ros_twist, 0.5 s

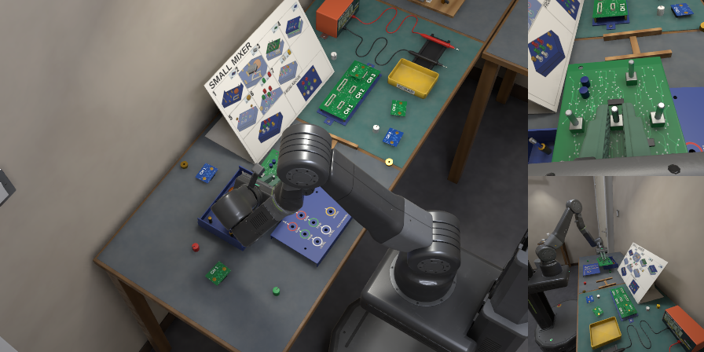R 512 -6 111, 2 -82 -57, -100 -3 0, 12. Base. Camera -75 752 1652, 34 -41 -85, -83 -56 -6

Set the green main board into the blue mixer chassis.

twist: {linear: {x: 0.019, y: 0.096, z: -0.020}, angular: {x: 0.00, y: 0.00, z: -0.03}}
gripper: {position: 0.000}
cmd_vel: {linear: {x: 0.000, y: 0.000}, angular: {z: 0.000}}
